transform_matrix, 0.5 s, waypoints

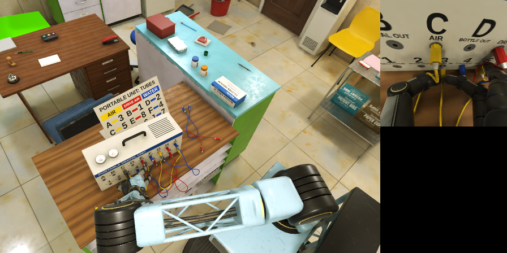R 679 200 45, 64 -28 -71, -29 -95 11, 6, tips 0 -18 159, 30 99 174, 0 11 162, -30 98 175. Base. Camera 147 449 1303, 36 -47 -80, -70 -71 9
matrix: 0.706 -0.292 0.645 0.679 -0.134 -0.950 -0.283 0.200 0.695 0.114 -0.710 0.045; gripper: 0.006; thumb: 0.000 -0.018 0.159; index: 0.030 0.099 0.174; middle: 0.000 0.011 0.162; ring: -0.030 0.098 0.175
base: 0.000 0.000 0.000

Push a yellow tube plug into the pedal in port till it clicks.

matrix: 0.729 -0.274 0.627 0.683 -0.129 -0.955 -0.267 0.200 0.672 0.114 -0.731 0.045; gripper: 0.000; thumb: 0.000 -0.001 0.148; index: 0.030 0.094 0.176; middle: 0.000 -0.015 0.143; ring: -0.030 0.094 0.176
